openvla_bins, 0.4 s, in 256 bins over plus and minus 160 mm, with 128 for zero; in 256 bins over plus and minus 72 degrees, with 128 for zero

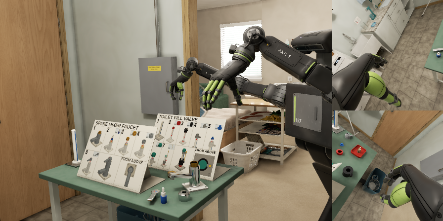R 65 -75 1864, 5 99 16, -78 -7 62, 29, tips 15 25 124, 24 69 126, 6 69 125, -10 40 66, -21 40 59. L 179 -21 993, 5 99 16, 95 -10 29, 96, tips 15 12 123, 21 -106 124, 4 -106 125, -13 -107 122, -28 -104 102. Base. Camera 572, -5 -99 -16

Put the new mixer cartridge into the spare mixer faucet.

128 128 128 128 128 128 76 128 128 128 128 128 128 128 128 128 128 128 128 128 128 128 128 128 128 128 128 128 255 128 128 128 128 128 128 128 128 128 128 128 128 128 128 128 179 205 114
